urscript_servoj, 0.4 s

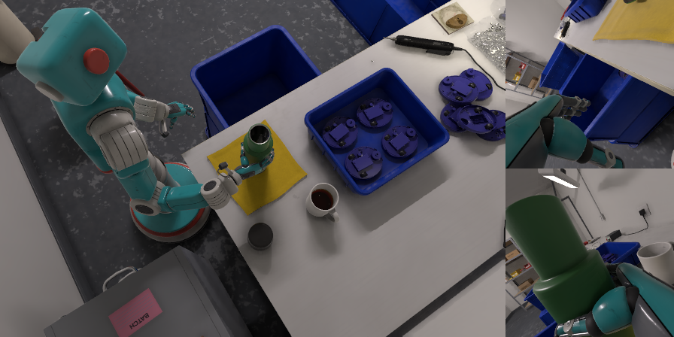R joints -7 9 43 123 78 -52 38, 324 -263 170, 68 73 -7, 73 -68 0, 63, tips 11 -6 81, 12 72 80, 1 72 82, -9 71 81, -20 69 68. L joints 8 9 -67 131 -30 -106 55, 206 -19 36, 0 0 -100, -100 0 0, 63, tips 10 8 81, 14 -69 82, 3 -70 83, -8 -70 80, -19 -69 68. Torso joints 304. Camera 133 -542 1021, 17 26 -95, 84 -54 0
servoj([-0.1277, 0.1614, 0.7562, 2.1517, 1.3605, -0.9043, 0.6621]) # right
rq_move(0) # right
set_thumb([0.011, -0.006, 0.081]) # right
set_index([0.012, 0.072, 0.080]) # right
set_middle([0.001, 0.072, 0.082]) # right
set_ring([-0.009, 0.071, 0.081]) # right
set_little([-0.020, 0.069, 0.068]) # right
servoj([0.1453, 0.1653, -1.1703, 2.2901, -0.5159, -1.8463, 0.9655]) # left
rq_move(0) # left
set_thumb([0.010, 0.008, 0.081]) # left
set_index([0.014, -0.069, 0.082]) # left
set_middle([0.003, -0.070, 0.083]) # left
set_ring([-0.008, -0.070, 0.080]) # left
set_little([-0.019, -0.069, 0.068]) # left
set_torso([0.304])

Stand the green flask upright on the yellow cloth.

servoj([-0.1911, 0.1927, 0.6992, 2.1196, 1.4211, -0.7982, 0.5832]) # right
rq_move(40) # right
set_thumb([0.010, 0.008, 0.083]) # right
set_index([0.012, 0.065, 0.082]) # right
set_middle([0.002, 0.066, 0.083]) # right
set_ring([-0.008, 0.067, 0.082]) # right
set_little([-0.020, 0.068, 0.068]) # right
servoj([0.1469, 0.1639, -1.1699, 2.2932, -0.5160, -1.8502, 0.9631]) # left
